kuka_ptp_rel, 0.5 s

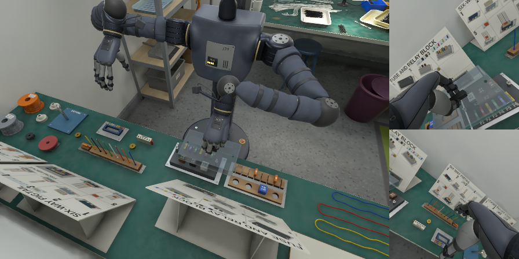R joints 113 72 -76 125 -93 93 -128, 440 -289 325, 0 0 -100, 100 0 0, 96, tips 15 -12 123, 21 106 124, 4 106 125, -13 107 122, -28 104 102. L joints 84 38 -75 120 54 -94 76, 509 97 177, 0 0 -100, -100 1 0, 8, tips 16 -35 124, 24 -59 125, 7 -59 125, -10 -43 56, -22 -42 51. Torso joints 632. Base. Camera 905 204 796, -57 -24 -79, -37 93 -2

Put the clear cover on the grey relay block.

R: PTP_REL {A1 0.13, A2 -0.19, A3 0.06, A4 -0.15, A5 0.09, A6 0.17, A7 0.01}
L: PTP_REL {A1 -3.07, A2 -8.63, A3 -5.14, A4 -2.79, A5 -6.48, A6 -0.18, A7 6.45}
L: GRIP(0.0)
SET_torso({t1 -1.2})
